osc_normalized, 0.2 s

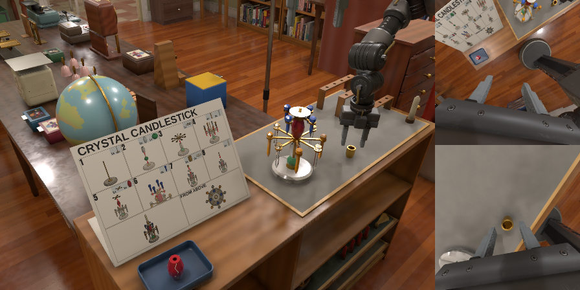R 440 -183 67, 0 0 -100, -87 -49 0, 48. L 399 303 570, 0 0 -100, -82 -58 0, 62. Camera 132 850 728, 54 -63 -56, -76 -65 -1

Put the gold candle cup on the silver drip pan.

[-0.003, -0.002, -0.131, 0.000, 0.000, 0.000, 0.13, 0.000, 0.000, 0.000, 0.000, 0.000, 0.000, -0.13]
